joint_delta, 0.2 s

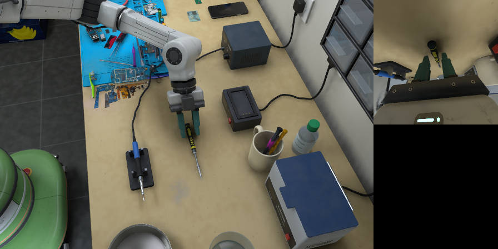R joints -57 55 98 95 -83 -64 56, 750 -139 30, -1 -57 -82, 100 -1 0, 31. Torso joints 393. Camera 629 -639 821, 12 55 -83, 98 -22 0

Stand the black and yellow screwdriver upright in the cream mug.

R498491506490506506510500
